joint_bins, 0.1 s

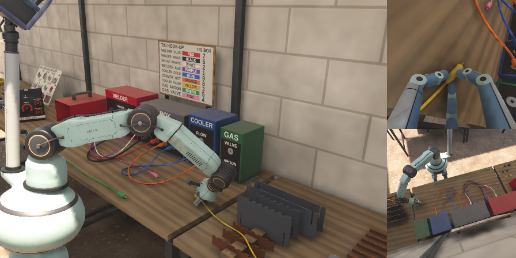R joints 50 65 60 -139 -81 99, 440 -341 19, 20 65 -73, 94 8 33, 19, tips 0 -16 146, 16 9 147, -15 10 147. Torso joints 276. Base. Camera -507 -1253 782, 66 67 -33, 71 -70 1

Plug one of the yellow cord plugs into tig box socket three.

128 128 128 128 128 128 27 128 128 127 126 127 126 130 127 126 128 128 128 128
